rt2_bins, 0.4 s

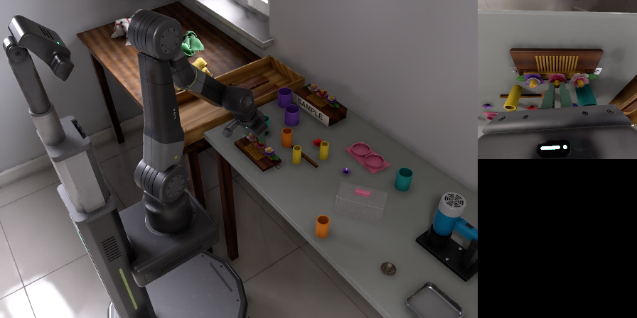R 444 27 59, 37 3 -93, -9 100 0, 9. Base. Camera -240 -916 1068, 39 62 -69, 82 -57 -5

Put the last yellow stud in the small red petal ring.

0 128 128 135 128 129 128 212 128 128 128
